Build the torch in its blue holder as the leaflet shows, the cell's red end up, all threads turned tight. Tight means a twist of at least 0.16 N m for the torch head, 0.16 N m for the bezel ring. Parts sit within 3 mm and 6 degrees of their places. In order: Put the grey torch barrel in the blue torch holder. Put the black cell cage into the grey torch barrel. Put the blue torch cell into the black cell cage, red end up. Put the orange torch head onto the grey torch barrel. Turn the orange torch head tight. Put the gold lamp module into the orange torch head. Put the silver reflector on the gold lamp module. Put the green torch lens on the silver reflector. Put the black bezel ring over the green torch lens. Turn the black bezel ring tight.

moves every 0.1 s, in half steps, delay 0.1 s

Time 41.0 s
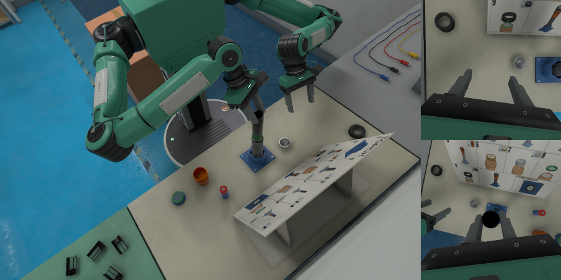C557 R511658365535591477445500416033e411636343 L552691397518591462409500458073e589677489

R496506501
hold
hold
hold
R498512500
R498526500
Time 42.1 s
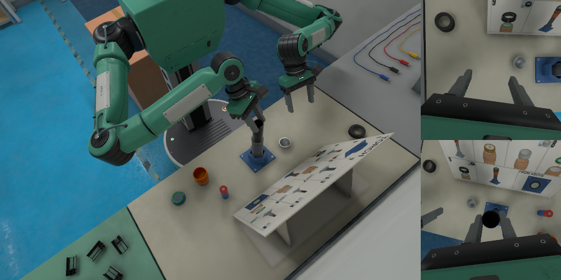C557 R511670364535591477445500416033e409643343 L552691397518591462409500458073e589677489

R498556500
R498554500
R498532500500500500490
R496518503
R496510503
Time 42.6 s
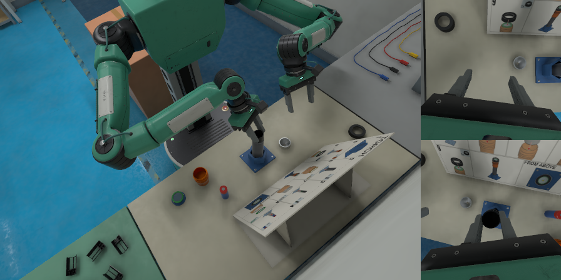C557 R511684364535591477445500416033e407651343 L552691397518591462409500458073e589677489

hold
R498500500
hold
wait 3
R498498500500500500520
hold
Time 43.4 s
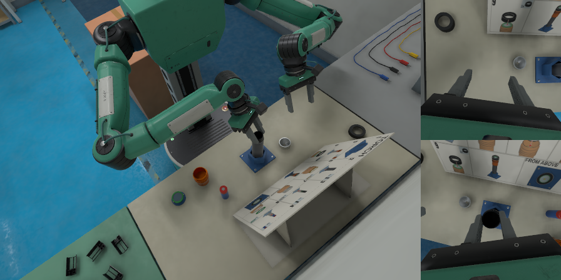C557 R511685364535591477445500416033e406651344 L552691397518591462409500458073e589677489

hold
hold
hold
hold
R498484502
R496470501500502500500
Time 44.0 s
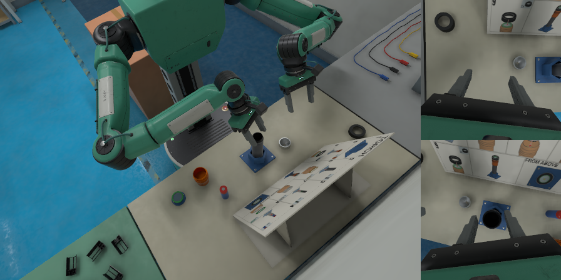C557 R511684364535591477445500416053e407651343 L552691397518591462409500458073e589677489

R487462495500504500500e493478495
R470464484500508500500e474476493
R444482466502512500500
R421504453502516502503
R407524445502520502500
